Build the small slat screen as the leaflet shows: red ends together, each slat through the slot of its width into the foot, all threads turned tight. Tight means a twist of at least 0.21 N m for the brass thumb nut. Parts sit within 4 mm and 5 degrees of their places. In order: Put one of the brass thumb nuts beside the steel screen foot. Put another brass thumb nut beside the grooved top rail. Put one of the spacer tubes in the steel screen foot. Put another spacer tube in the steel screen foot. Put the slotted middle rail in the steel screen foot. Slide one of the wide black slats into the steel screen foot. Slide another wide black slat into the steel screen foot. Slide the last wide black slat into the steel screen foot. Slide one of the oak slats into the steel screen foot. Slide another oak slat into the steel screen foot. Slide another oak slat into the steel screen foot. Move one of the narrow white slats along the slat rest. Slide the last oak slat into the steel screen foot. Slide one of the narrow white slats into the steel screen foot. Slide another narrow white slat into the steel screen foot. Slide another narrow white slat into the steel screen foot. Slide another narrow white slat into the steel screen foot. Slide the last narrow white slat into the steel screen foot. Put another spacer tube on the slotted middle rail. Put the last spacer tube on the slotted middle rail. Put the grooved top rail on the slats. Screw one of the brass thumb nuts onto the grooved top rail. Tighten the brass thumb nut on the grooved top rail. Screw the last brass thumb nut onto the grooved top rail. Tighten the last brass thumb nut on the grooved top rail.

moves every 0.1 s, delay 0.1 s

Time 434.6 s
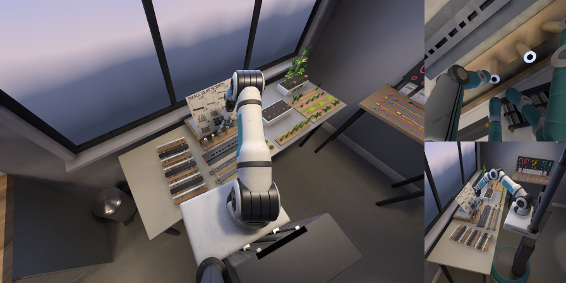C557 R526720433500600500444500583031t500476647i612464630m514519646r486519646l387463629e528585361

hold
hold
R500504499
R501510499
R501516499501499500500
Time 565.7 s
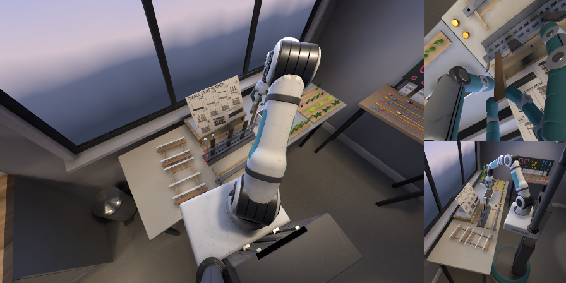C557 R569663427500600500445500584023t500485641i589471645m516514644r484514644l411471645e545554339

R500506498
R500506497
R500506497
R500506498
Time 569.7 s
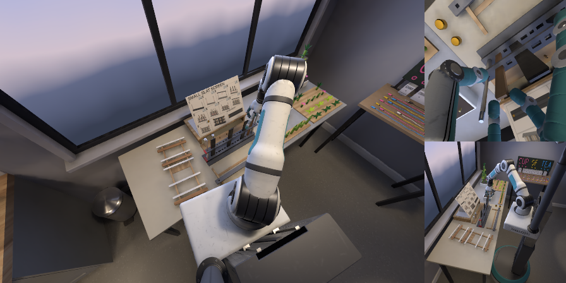C557 R569696426500600500445500584048t500468646i605466636m520525646r480524646l394465635e549568350

R501504496m501504500
Rm500501500r500501500
R500500499
hold
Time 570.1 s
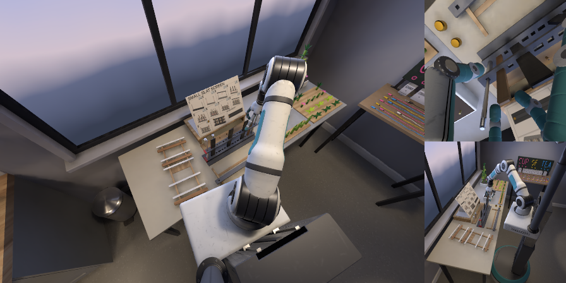C557 R570698425500600500445500584059t500463646i613463629m522531647r478531647l387463629e549569350

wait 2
R499494498
R498488498
R494480497500502500500
R487477494500504500500t500501500m499499500r501498500
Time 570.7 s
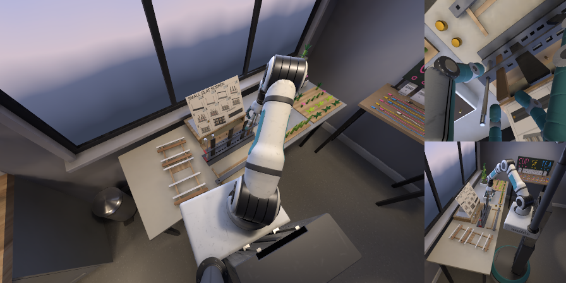C557 R569696425500600500445500584059t500463646i613463629m522531647r478531647l387463629e549567349

R473481488500507500500r501499500
R460488483500510500500t500504499m498497499r502497499l501501501
R453493481500512500500t500501500m499499500r501499500l500501500
R452494481500513501500
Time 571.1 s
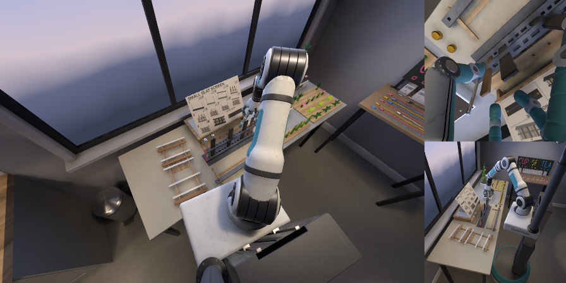C557 R558688421500600500454500589056t500464646i613463629m521529646r479529647l388463629e543559344

R452494480500513501500t500504499i499501501m498496499r503496499l501500501
R451495480500513500500t500501500i500500499m500499500r501499500l499499499
R451495480500513500500t500501500i500500499m499499500r501499500
R452494481500513501500t500505499i498501502m497496499r503496499l502501502
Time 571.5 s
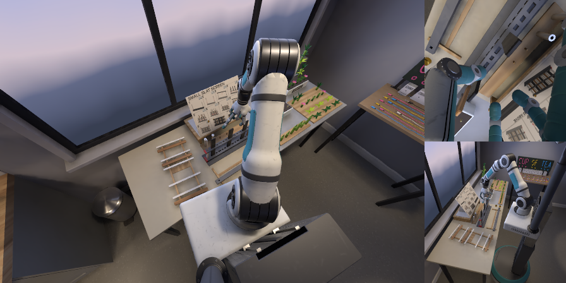C557 R537686412500600501473500596050t500467646i611464630m520527646r481527646l387464629e533552339

R452494481500513501500t500500501i501500499m500500501r500499500l500500499
R452495480500513501500r499501501
R452495480499513501500r498502501l497499497
R452495481499513500500
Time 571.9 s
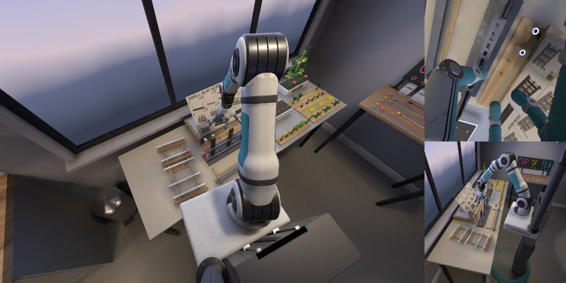C557 R515684404500600501493499600048t500468646i612464630m519526647r481525646l390464632e523548333

R453499481500513500500
R454503482500513501500
R455507482500513501500
R456512482500513501500i500500501
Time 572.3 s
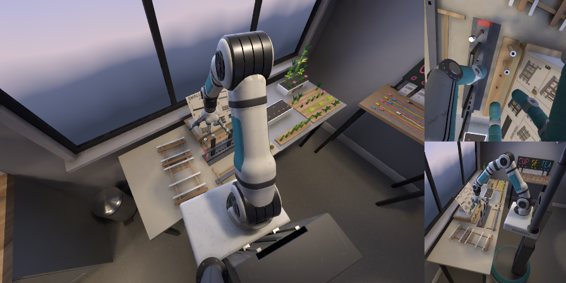C557 R494684396501600500514500599050t500467647i612464629m520527647r480527647l388464630e514546330

R458518483500513501500
R459522483500513501500
R459524483500513501500i499500500
R460526483500513501500
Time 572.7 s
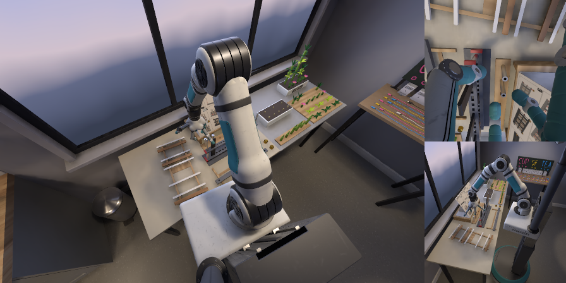C557 R474691388500600501533499594050t500467647i613463629m520527647r480527647l388464630e504550330

R460526484500513501500i501500499
R460526484500513500500i502499498
R459526484500513501500
R460526483500513501500i504499496
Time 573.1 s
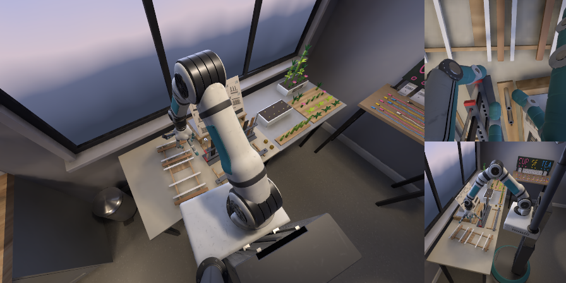C557 R455704381501600500552499585050t500467647i610464632m520527647r480527647l388464630e491558332

R460526483500513501500i503499497
R460526484500513501500i503499497
R460526484500513501500i503499497
R460525484500513501500
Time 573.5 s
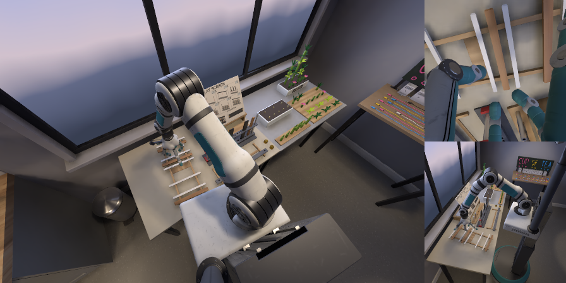C557 R437716374501600500568500573050t500467647i611464631m520527647r480527647l388464630e478569332

R460525483500513501500
R460526483500513501500
R463528485500513500500
R468529487500513500500
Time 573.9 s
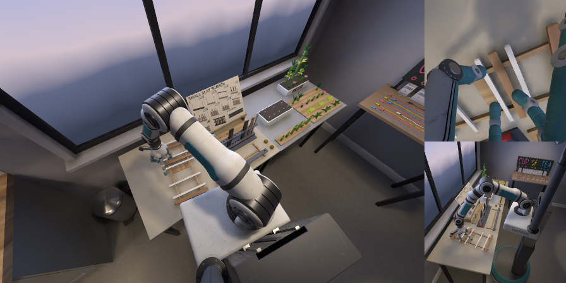C557 R418728366500600500582500558050t500467647i612464630m520527647r480527647l388464630e466583329

R482527492501510501500
R495523497501507501500
R501513500
R502503500500501501500
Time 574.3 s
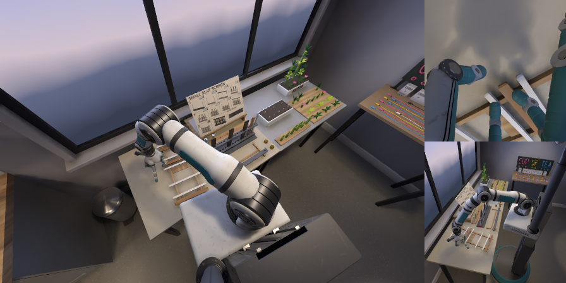C557 R410739363501600500589499545050t500467647i612464630m520527647r480527647l388464630e460596328

hold
hold
hold
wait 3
R502499501
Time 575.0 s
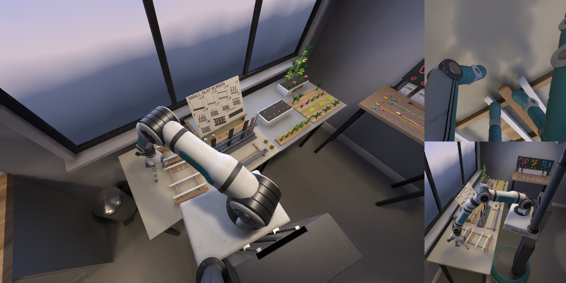C557 R409741363500600500590500543050t500467647i612464630m520527647r480527647l388464630e460597328

hold
hold
R501498499
R501501499
R501507499
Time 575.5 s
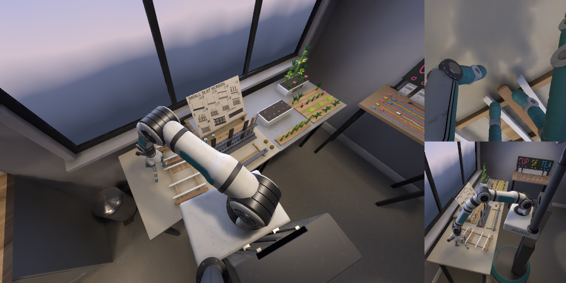C557 R410741363500600500590500543050t500467647i612464630m520527647r480527647l388464630e460597328

R501512499
R502514499
R501511500t500504500i501500499m497496500r503497500l499500499
R501506500t500506500m496495500r504496500
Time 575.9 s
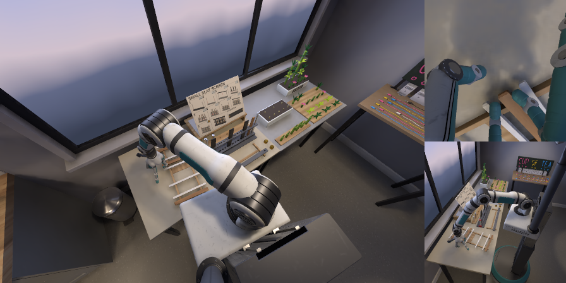C557 R409746363500600500590500543050t500467647i612464630m520527647r480527647l388464630e459601329

Rt500506500r504496500
R502499499t500505500i502499498m497496500r503495500
Rt500502499i501499499m498498499r501498499l499499499
Ri499500500l501500501
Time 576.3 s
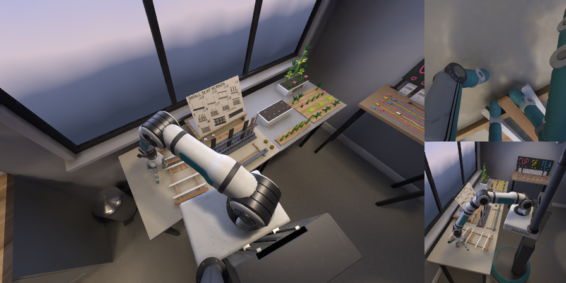C557 R410748363500600500590500543039t500474647i611464631m517522647r483523647l389464631e459603329

Rt500501500i502499498m498498499r503498499l498499497
Rm497498500l498499498
R501497500r504498500l497499497
R501494500
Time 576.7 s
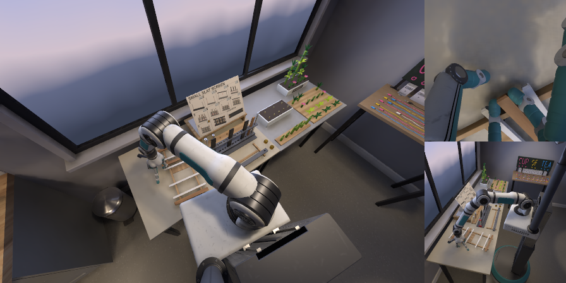C557 R410748363500600500590500543036t500475647i612463629m517521647r483521647l390464632e459603329

R502486500m496499499r504498499
R503475500
R506465502m495499498r505498499
R511457504
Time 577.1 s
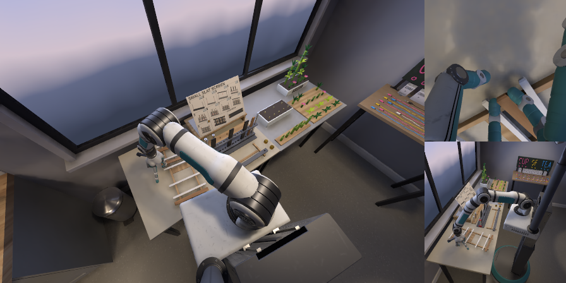C557 R410742363500600500590500543035t500475647i613463629m516520647r484520647l389464630e460597328

R518453507m495499498r505498498
R524452510
R529454513m494499498r506499498
R532457515
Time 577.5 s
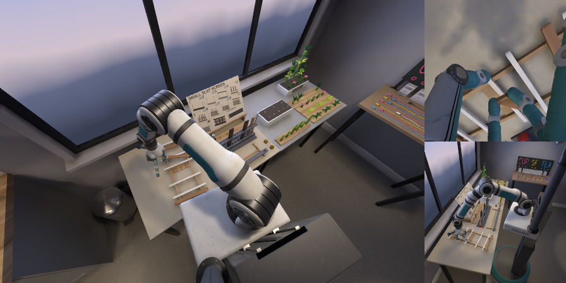C557 R416725366500600500590500543034t500475647i613463629m516519647r484519647l389464630e467579328

R536462516m494500499
R538468517
R538472517m493500499r507500498
R537475517m493500498
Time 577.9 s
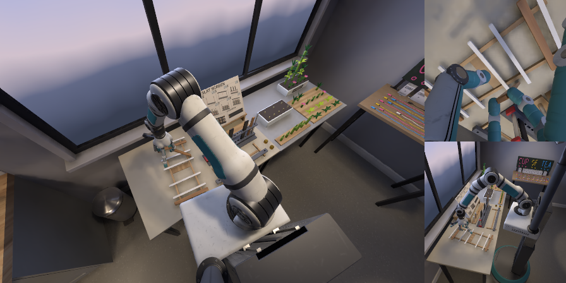C557 R432706374500600500590500543034t500475647i613463629m516520647r484519647l389464630e479564329

R533477514
R526478511m492499498r507500498
R519478508m492499498r508500498
R512480505
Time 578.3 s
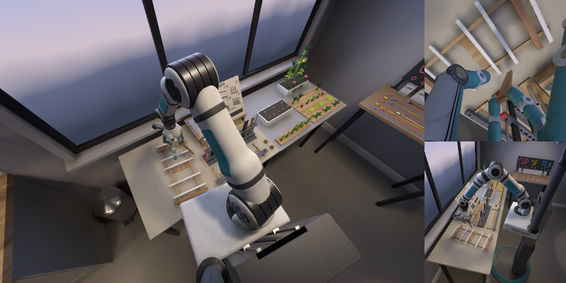C557 R446696380500600500590500543034t500475647i613463629m516520647r484520647l389464630e489556328

R507486502
R503494500500499500500
Rm491499497
R501499500r509500497
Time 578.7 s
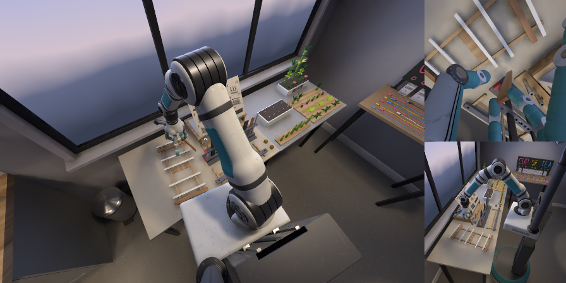C557 R449690382500600500590500543035t500475647i613463629m516520647r484520647l389464630e492553327

Rm491498497
hold
Rm490499497
Rr510499498
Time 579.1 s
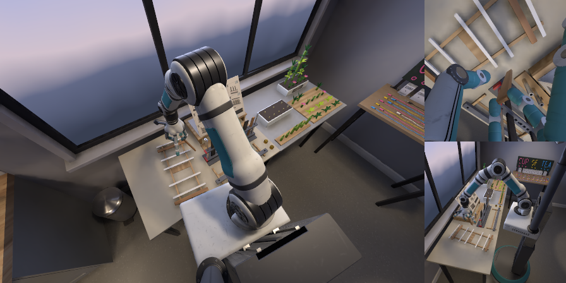C557 R449690382500600500590500544035t500475647i613463629m516520647r484520646l389464630e492553327

hold
Rm490498497
Rr511499497
hold
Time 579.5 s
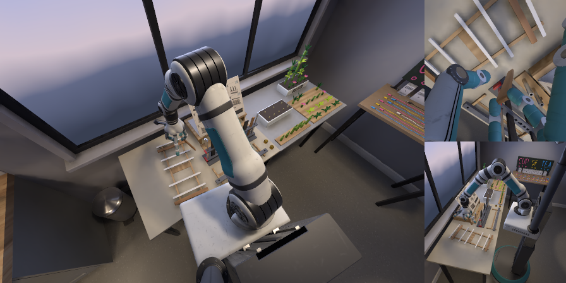C557 R449690382500600500590500544035t500475647i613463629m515520647r484521647l389464630e492553327

hold
Rm489498497
hold
Rr512498496
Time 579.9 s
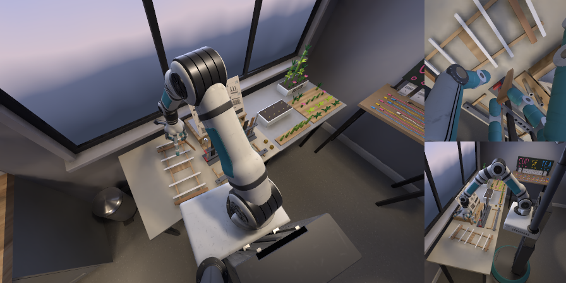C557 R449690382500600500590500544035t500475647i613463629m515520647r484521647l388464630e492553327

hold
hold
R502496499t500504500m496499499r504499499l499500499
R502491499500498500500t500505500m498499500r502500500
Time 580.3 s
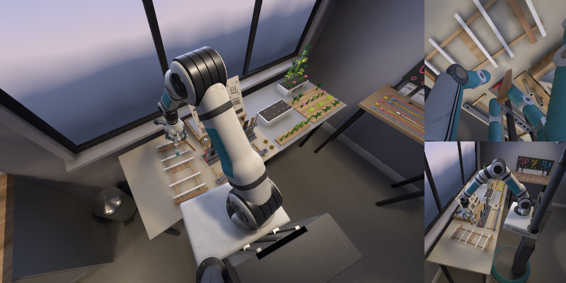C557 R449690382500600500590500544035t500475647i613463629m516520647r485520647l388464630e492553327

R502484500500495500500t500503500r502499500
R502478500500492500500t500502498i499501501m496496498r504497498
R504471501500490500500t500505496i497501503m493493496r506493496l501500501
R507467501500488500500t500509494i494502506m491490494r509490494l504501503
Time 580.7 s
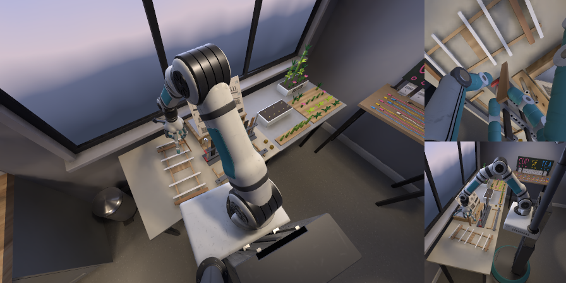C557 R449685382500600500587500549032t500480647i613463629m517520648r484520647l390464631e495550324

R511464503500485500500t500508496i494502505l506502505
R515465505500483500500i494502505l506502505
R522470508500483500500i494502505l506502505
R528476510500483500500i494502505m491497497l506502504
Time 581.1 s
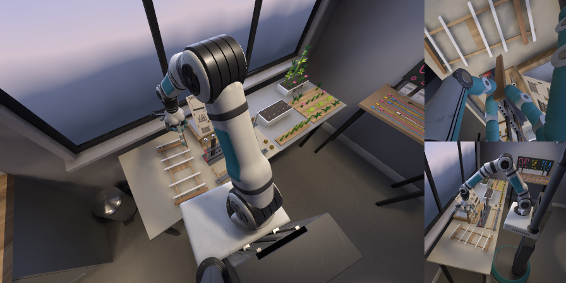C557 R453669384500600500573500568018t500489641i606465635m516512645r484512644l395466636e501543319

R535483513499483500500i494502504l504501503
R540488515499483500500i497501502
R544493516500483500500i499501501l503501502
R547496517501482499500i497501502l501500500
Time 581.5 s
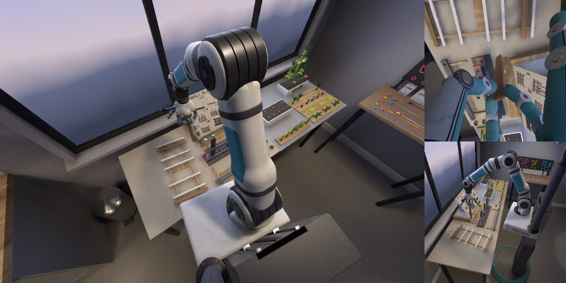C557 R467661390499600499553501585017t500489641i599468640m515511645r484512644l400467640e509540317

R548498518501482499500i498501501
R549499518500483500500i499500500l501501501
R550499518500483500500i499500500l504502503
R550499518500483499500i497501502l504501502
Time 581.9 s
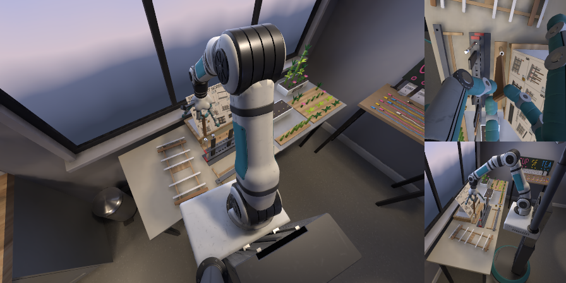C557 R485660397499600500531500595017t500489641i597469642m515511645r484512644l402468640e516539319

R550499518500482499500i495502503l499500499
R549499519500482499500i496501502l499500499
R549499518501483500500l502501501
R549499518501483500500i498500501
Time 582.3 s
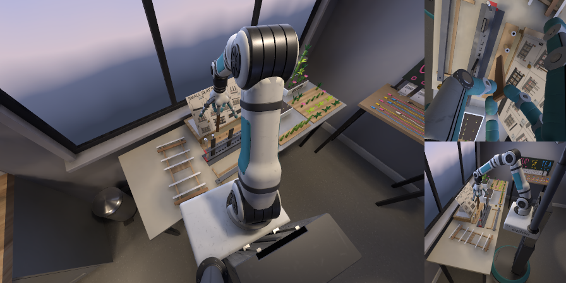C557 R510660406500600499501501600017t500489641i593470644m515511645r484512644l403469642e523541323

R549499516500483499500i498501501l504501502
R547499514500482499500
R544500508501483500500l503501501
R541499502501484500500i499500500
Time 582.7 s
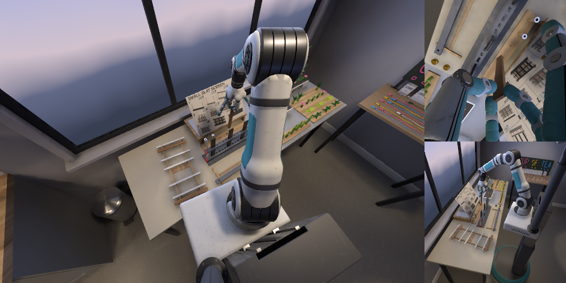C557 R531660414500600499474501597017t500489641i591470645m515511645r484512644l407470644e530543328

R535499496500485499500i499500500l502501501
R529499492500486499500i499500500l502500501
R521499489500489499500
R514499489500493500500l501500500
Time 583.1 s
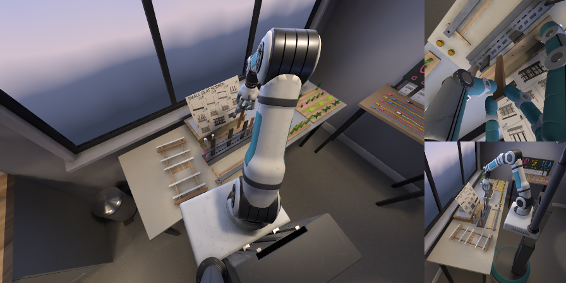C557 R545660414500600500455500589017t500489641i590471645m515511645r484512644l410471645e536544328

R508499491501495500500
R505499493
R502499496500499500500
hold
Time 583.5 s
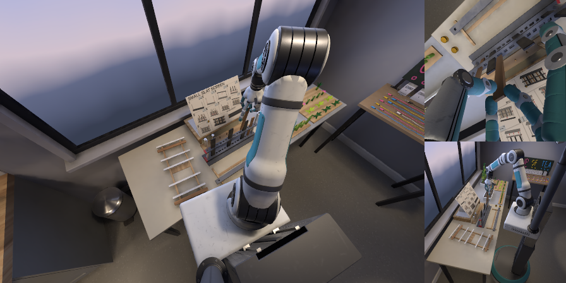C557 R551660410500600501445499584017t500489641i589471645m515511645r484512644l411471645e537542325

R500499499
hold
hold
hold
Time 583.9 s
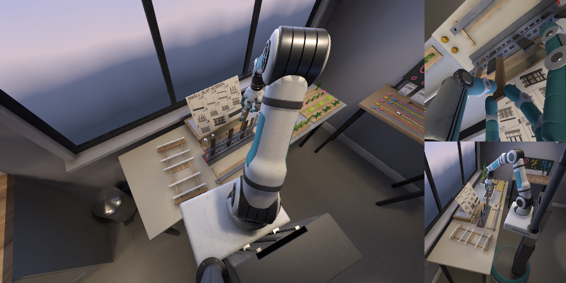C557 R551660410500600500445500583017t500489641i589471645m515511645r484512644l411471645e537542325

R500499498
hold
hold
hold
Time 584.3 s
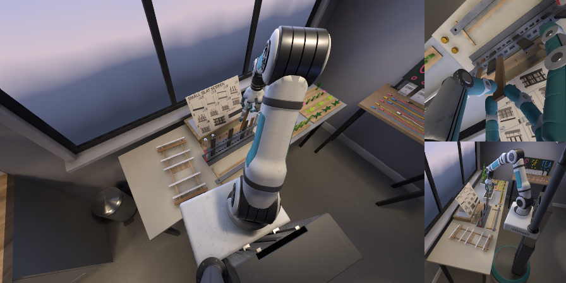C557 R551660410500600500445500583017t500489641i589471645m515511645r484512644l411471645e537542325

hold
hold
hold
hold
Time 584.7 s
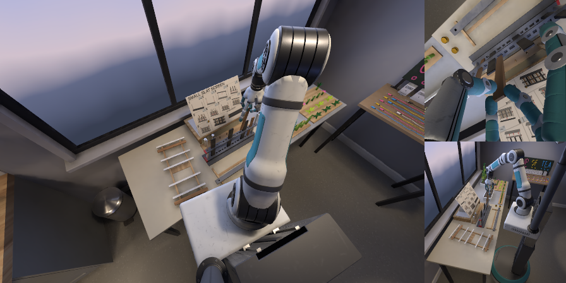C557 R551660410500600500445500583017t500489641i589471645m515511645r484512644l411471645e537542325

hold
hold
hold
hold
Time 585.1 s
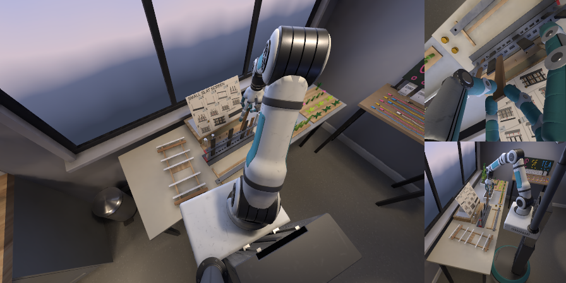C557 R551660410500600500445500583017t500489641i589471645m515511645r484512644l411471645e537542325

hold
hold
hold
hold
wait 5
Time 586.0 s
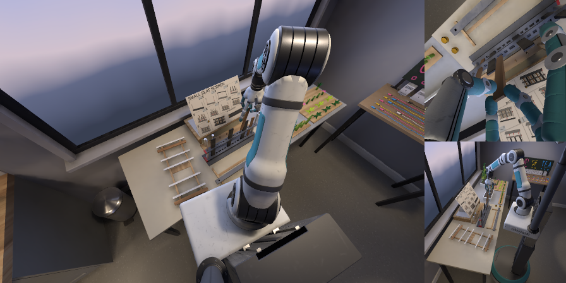C557 R551660410500600500445500583017t500489641i589471645m515511645r484512644l411471645e537542325

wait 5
R500502499
R500504499
R500506500
R499507500
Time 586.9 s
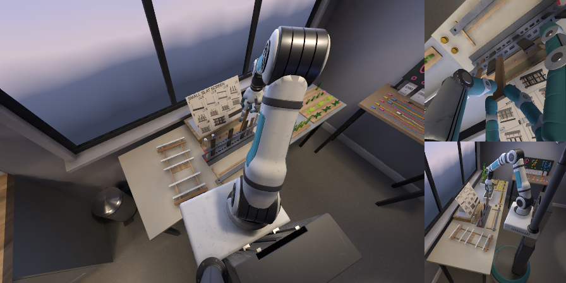C557 R551661410500600500445500583017t500489641i589471645m515511645r484512644l411471645e537542326

R499507500
R500506500
R500506500
R500507500
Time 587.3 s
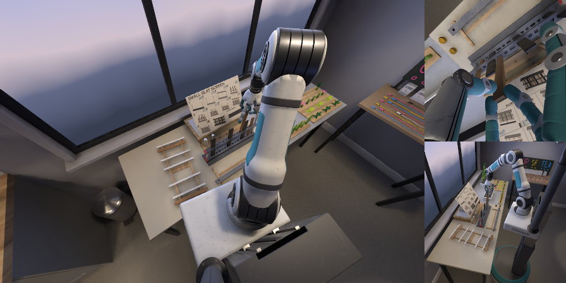C557 R551664410500600500445500583017t500489641i589471645m515511645r484512644l411471645e538544328

R500507500
R500507500
R499506501
R497505502
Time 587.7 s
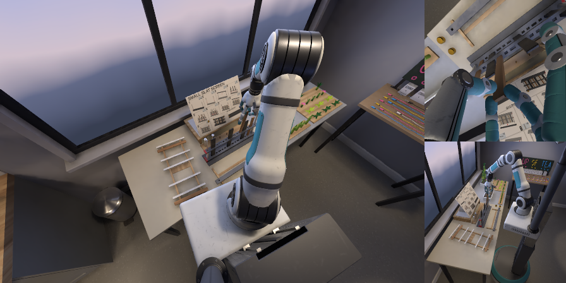C557 R551668411500600500445500583017t500489641i589471645m515511645r484512644l411471645e538545330

R498503502
hold
hold
hold
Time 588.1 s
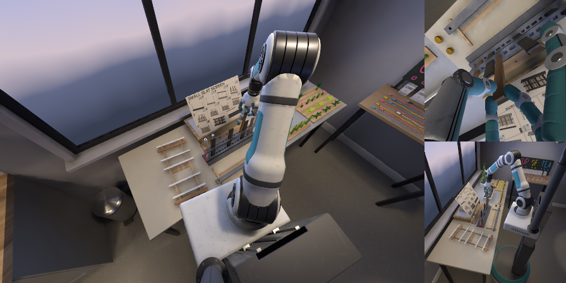C557 R550670412500600500445500583017t500489641i589471645m515511645r484512644l411471645e538546331

hold
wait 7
R498501502499501499500
R497505505498502498500
R496516506498502499500
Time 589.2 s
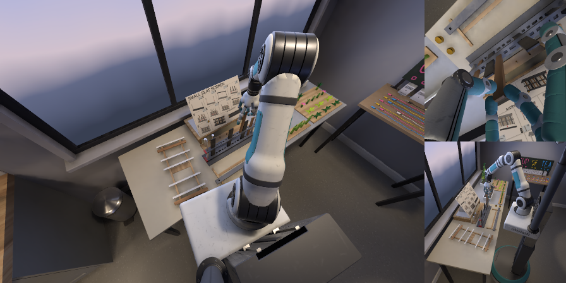C557 R550670413500600500445501584017t500489641i589471645m515511645r484512644l411471645e537547332

R497527504498502499500
R499533501
R500535499500500500500
R500531498
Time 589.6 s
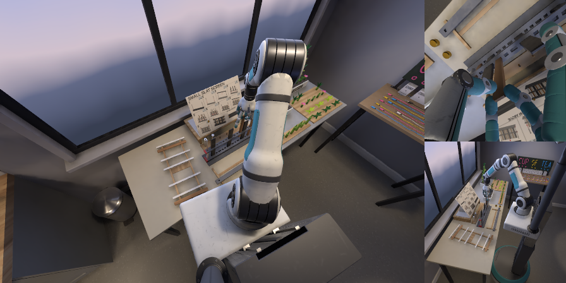C557 R549683414502600496448504585017t500489641i589471645m515511645r484512644l411471645e537553339

R500524499
R500515499
R501508498m494497497r507497497
R501503498t500494502i506498497m497502499r503501499l493498497
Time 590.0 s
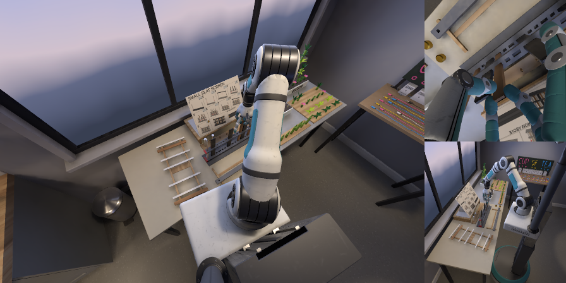C557 R549693414502600496447504585017t500489641i589471645m515511644r484512644l411471645e538558344

R501501497t500482505i516495491m502512501r497510501l484495491
R501499497t500475505i517495489m506519502r492516502l482494489
R501498497i517495487m508516502r493516502l486495490
R501499497t500490501m505511501r496512501l490497492
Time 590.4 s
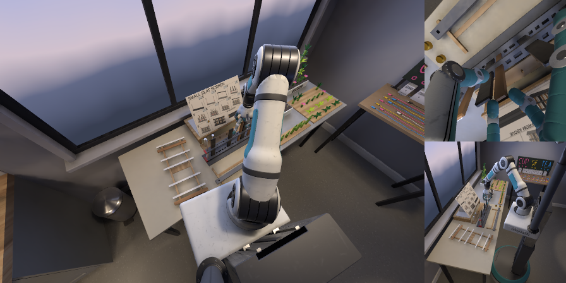C557 R549694414502600497447504585039t500473645i602467638m518521645r481520645l397466638e538559345

R502499497m502504501r500506501
R502499497r501502500
R501499497
R501499497m499500500
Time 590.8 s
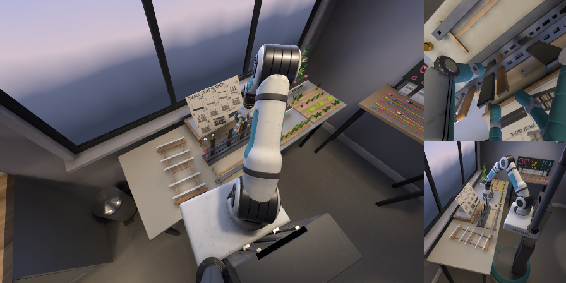C557 R550694413502600497447504585060t500463646i612464629m523531647r478531647l388464630e539558344

R501499497l499500499
hold
hold
hold
R500494499l498499498
